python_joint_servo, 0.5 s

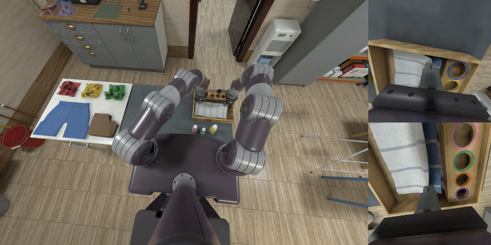R joints 10 59 31 64 0 27 79, 498 -270 881, -1 0 -100, 100 1 -1, 2. L joints -30 75 12 55 0 38 -60, 503 -64 883, 0 1 -100, 100 -1 0, 2. Torso joints 862. Base. Camera 0 3 1712, 36 4 -93, 9 -100 0
right.servo_j([0.183, 1.024, 0.540, 1.122, 0.000, 0.463, 1.378])
right.gripper.move(0.002)
left.servo_j([-0.521, 1.308, 0.215, 0.952, -0.006, 0.669, -1.051])
left.gripper.move(0.002)
torso.move(0.862)
base.move(0.000, 0.000, 0.000)

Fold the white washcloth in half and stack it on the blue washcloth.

right.servo_j([0.176, 1.098, 0.497, 1.045, 0.000, 0.507, 1.385])
right.gripper.move(0.001)
left.servo_j([-0.508, 1.389, 0.173, 0.865, -0.007, 0.714, -1.062])
left.gripper.move(0.001)
